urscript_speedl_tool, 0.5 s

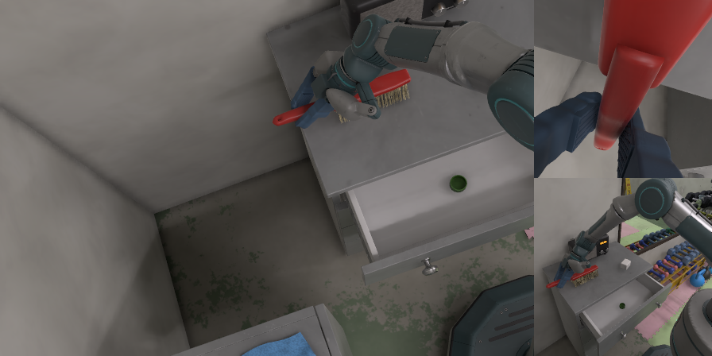R -114 1120 471, -61 77 -20, 31 0 -95, 21. Camera 1182, -16 94 30, 99 17 0

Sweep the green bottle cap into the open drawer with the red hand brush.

speedl(in_tool([0.007, -0.002, 0.011, 0.00, 0.01, 0.00]), a=5)
rq_move(255)
